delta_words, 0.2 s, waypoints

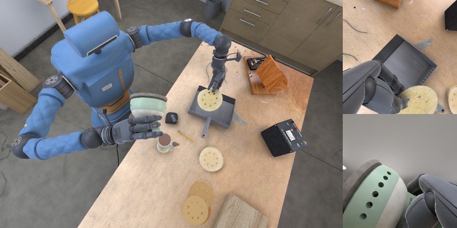R -16 527 200, 94 19 27, 26 -92 -27, 69, tips 14 -18 120, 26 75 128, 6 60 124, -21 133 108. L 273 733 460, -30 54 -78, -49 -79 -36, 0, tips 17 -39 123, 24 -52 124, 6 -51 123, -13 -48 121. Camera 919, 7 91 40, 100 -7 0

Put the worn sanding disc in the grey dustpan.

R right 11 down 5 near 2 tipaway 1 ccw 5 tipleft 5 close 15t502507503i499494499m500489495r500500500 L right 32 down 44 away 8 tipaway 5 ccw 3 tipleft 1t502486495i499509496m500502499r500502499
